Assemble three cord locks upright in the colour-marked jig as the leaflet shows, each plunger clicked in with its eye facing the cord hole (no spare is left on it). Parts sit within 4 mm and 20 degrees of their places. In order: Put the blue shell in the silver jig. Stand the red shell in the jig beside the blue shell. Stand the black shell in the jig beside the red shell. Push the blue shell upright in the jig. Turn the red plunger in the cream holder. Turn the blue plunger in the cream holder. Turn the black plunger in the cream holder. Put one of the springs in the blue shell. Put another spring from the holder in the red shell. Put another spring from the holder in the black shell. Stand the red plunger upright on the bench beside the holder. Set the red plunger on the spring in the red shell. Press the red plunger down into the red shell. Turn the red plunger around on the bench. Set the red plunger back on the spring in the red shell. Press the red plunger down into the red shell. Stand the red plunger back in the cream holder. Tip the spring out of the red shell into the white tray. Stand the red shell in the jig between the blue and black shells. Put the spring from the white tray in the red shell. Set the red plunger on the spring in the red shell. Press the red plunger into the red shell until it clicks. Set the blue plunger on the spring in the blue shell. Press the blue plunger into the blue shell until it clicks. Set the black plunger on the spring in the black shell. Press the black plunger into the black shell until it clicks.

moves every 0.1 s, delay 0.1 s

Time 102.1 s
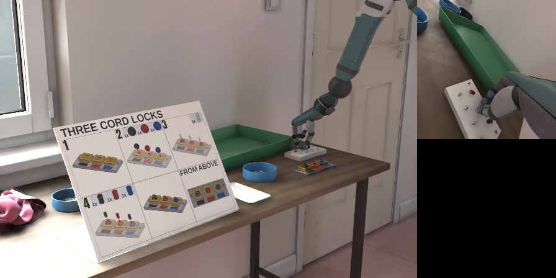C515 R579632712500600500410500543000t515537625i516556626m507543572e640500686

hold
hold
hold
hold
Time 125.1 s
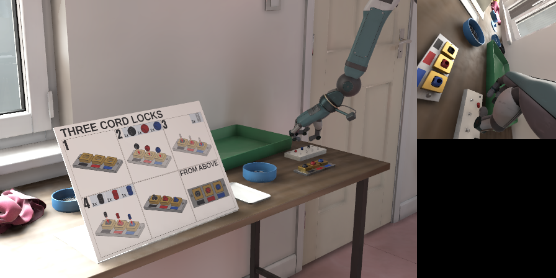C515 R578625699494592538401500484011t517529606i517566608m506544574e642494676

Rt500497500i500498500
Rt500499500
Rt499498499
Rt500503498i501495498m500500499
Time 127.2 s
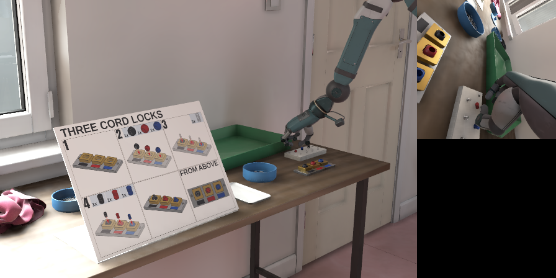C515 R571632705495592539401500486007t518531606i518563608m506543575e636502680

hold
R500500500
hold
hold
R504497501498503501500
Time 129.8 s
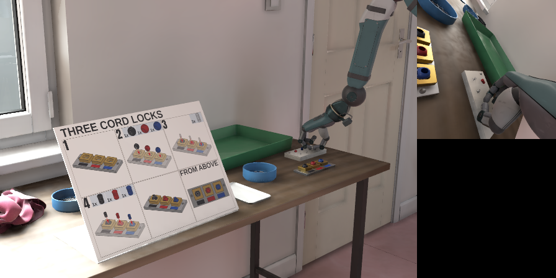C515 R586636709497599515404493527000t518535606i519553608m506543574e640501686

Ri500498500m500501500
Rt500504500m500500501
Rt500500499i500498499m500500501
Rm500500499
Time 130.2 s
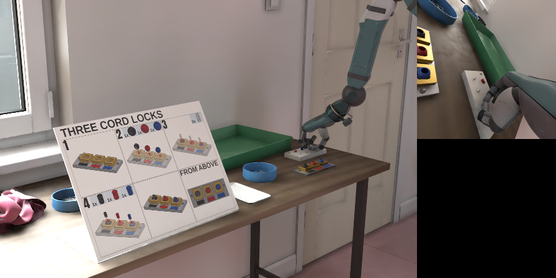C515 R586636709497599515404493527000t518537607i519552609m506543575e640501686

Rm500500498
Rm500500497
Ri500499499
hold
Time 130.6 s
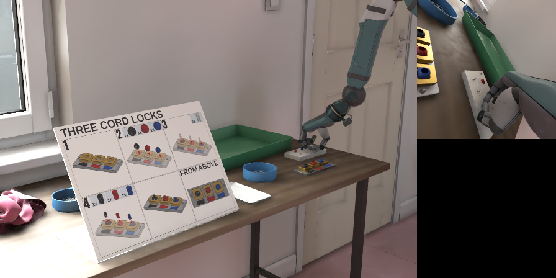C515 R586636709497599515404493527000t517536606i519551608m506544572e640501686

hold
R500499500
R500498500
R500496500
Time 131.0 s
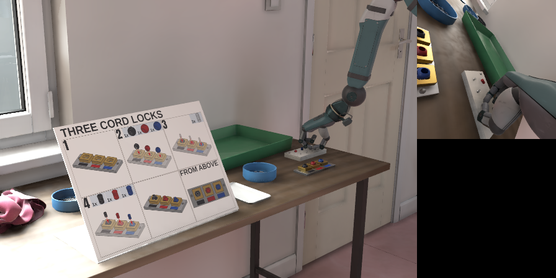C515 R586636709497599515404493527000t517536606i519551608m507543572e640501686

R500494500
R500489495500499501500
R500484488500497501500
R501481472500494500500
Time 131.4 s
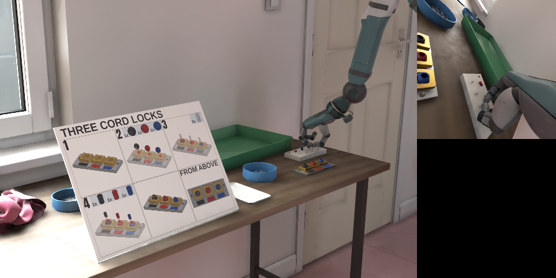C515 R586631706496599515403493525000t517536606i519551608m507543572e642497684

R501481458500491500500
R502491451500489500500
R501502452500489500500
R500510460500491500500
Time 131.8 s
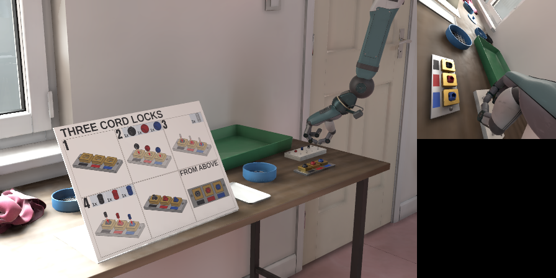C515 R587627688494599515401492511000t517536606i519551608m507543572e643492674

R500513469499493500500
R501513480499496500500
R500510489500498500500
R500506495500499500500
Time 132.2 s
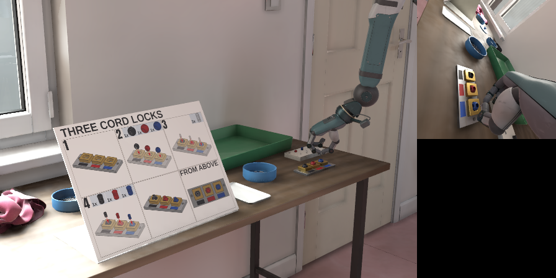C515 R587632679493599514400493504000t517536606i519551608m507543572e640495671

hold
hold
hold
R499502499
R499505499
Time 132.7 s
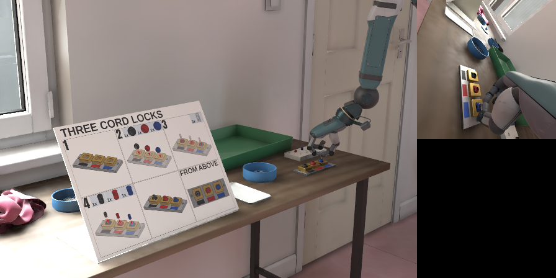C515 R587633679493599514400492503000t517536606i519551608m507543572e639496670

R500505500
R500504500
R500502500
hold
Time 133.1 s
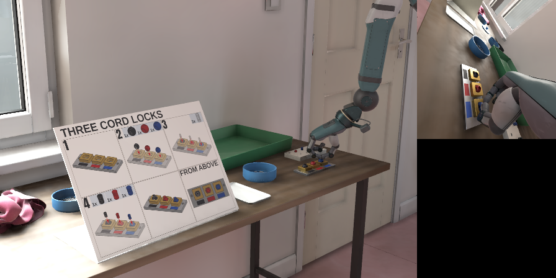C515 R587635678493599514400492503000t517536606i519551608m507543572e637498670

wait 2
Rt501500500i500499500
Rt500498500i500502500
Rt500495500i499505500
Rt499492500i498512500m500500501
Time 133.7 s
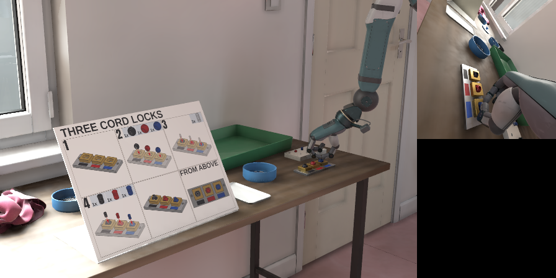C515 R587635678493599514400492503000t518535606i519552608m507543572e637498670

Rt500496500i499510500m500500502
Rt500499500i499507500
Rm500500502
R500499500
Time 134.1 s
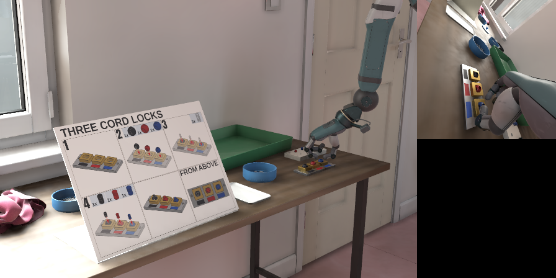C515 R587635678493599514400492503008t518531606i518563608m507543573e637498670

R500497500
R500495500
R500493500
R500492503
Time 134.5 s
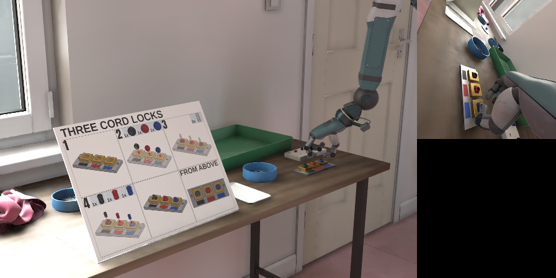C515 R587633679493599514400492503007t518531606i518563608m507543574e638496670

R498490509500502500500
R495489520500505500500
R492489534500508499500
R490494541500509499500
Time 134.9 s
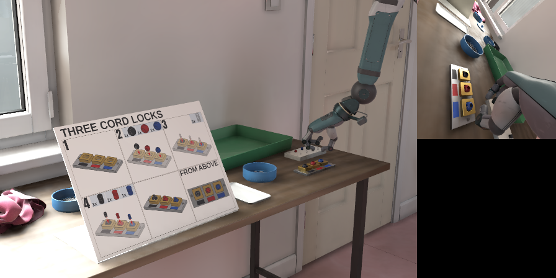C515 R585628687494599514401493510007t518531606i518563608m507543574e642493673

R490502542500508500500
R492510536500507500500
R494514528500505500500
R496514519500503500500
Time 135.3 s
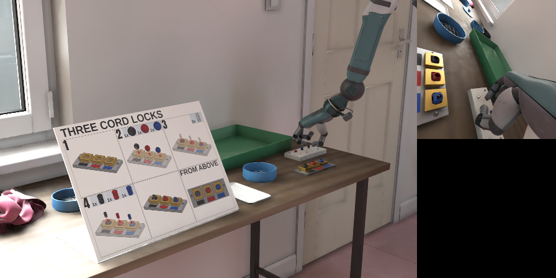C515 R582630700496599515402493519007t518531606i518563608m507543574e641496679

R498512510
R500508504
R500503501500500501500
hold
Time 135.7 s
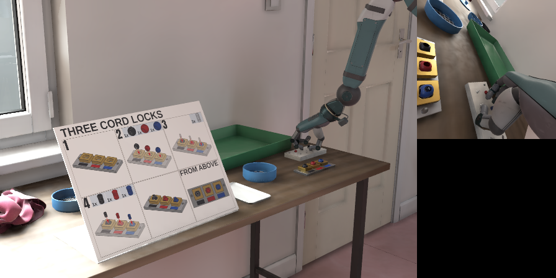C515 R581635704497599515403494521007t518531606i518563608m507543574e638501683

R501500500
R501500500500500500500
R500501500t500505500i501495500
R500503500
R500503500i501495500
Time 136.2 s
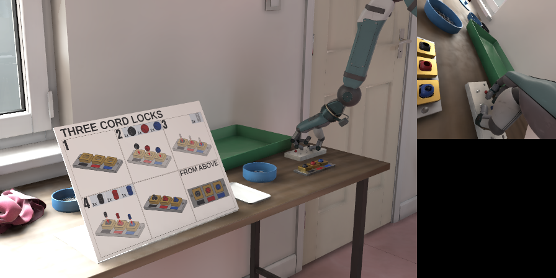C515 R581635704496599515403493522005t518533606i518561608m507543574e638501683

Ri500495500
Ri500495500
Rt500496500i500495500
Ri501495499
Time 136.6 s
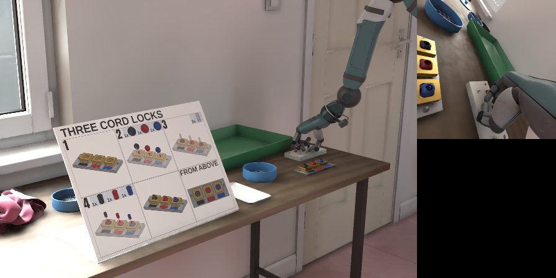C515 R581636704496599515403493522000t518536606i519556608m507543574e638502683

Rt500499500i500499499m500500499
Rt500504501i500498500m499500500
Rt500504500
Rt500505500m500500501
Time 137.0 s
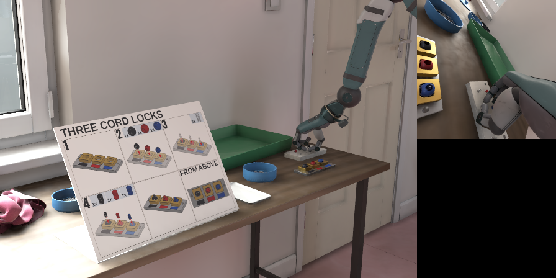C515 R581636704496599515403493522000t518534606i519553607m506543574e638502683

Rt500504500
Rt500500499
Rt500500499i500498498m500500499
Rm500500498
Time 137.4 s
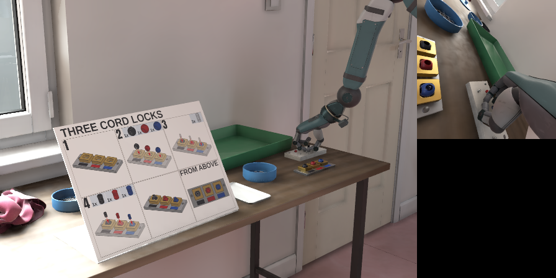C515 R581636704496599515403493522000t518537607i519552609m507543574e638502683

Rt500501500i500497499
Rm500500498
hold
Rt500502499
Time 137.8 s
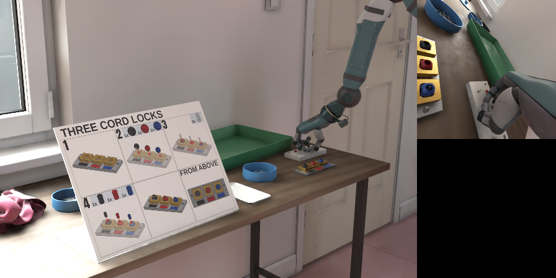C515 R581636704496599515403493522000t517536607i519551608m507543572e638502683

R500499500i500499499
R500497500
R500495500
R500492497500499500500
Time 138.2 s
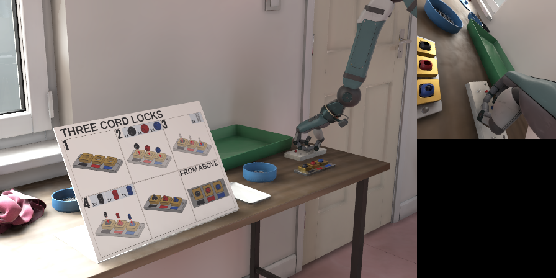C515 R581635704496599515403493522000t517536607i519551608m507543572e638501683

R500487492500498500500
R500482479500495500500
R499479460500491500500
R499486449500489500500
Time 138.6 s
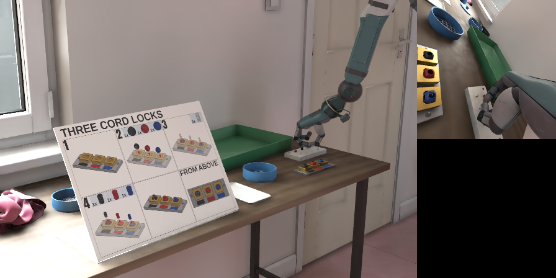C515 R581629697495599515402493517000t517536607i519551608m507543572e642495677

R499499447500488500500
R498510453500489499500
R498516462499492500500
R499517474499495500500
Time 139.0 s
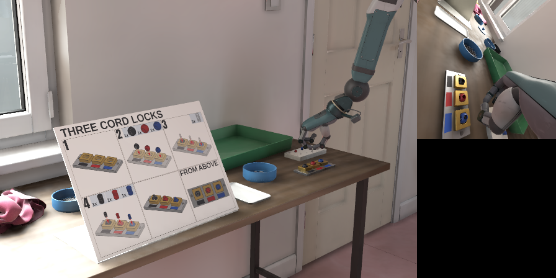C515 R580629677494599515400493500000t517536607i519551608m507543572e639495668

R500515487
R500510495500499500500
hold
hold
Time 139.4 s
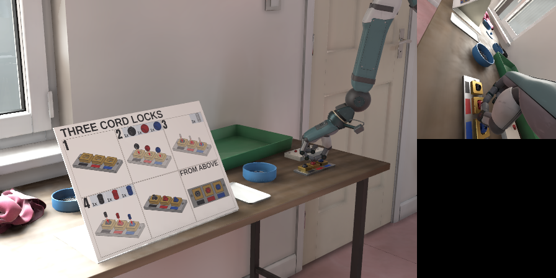C515 R580634673493599514400493497000t517536607i519551608m507543572e636499667

hold
hold
Rt500501500i500499500
Rt500499500i500501500
Rt500496500i500503500
